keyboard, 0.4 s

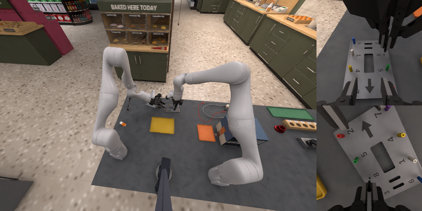R 151 760 576, 0 100 0, 46 0 89, 5. L 45 759 613, 82 58 1, 1 0 -100, 34. Camera 820, 0 78 62, 100 0 0

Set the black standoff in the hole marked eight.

R> f3 x5
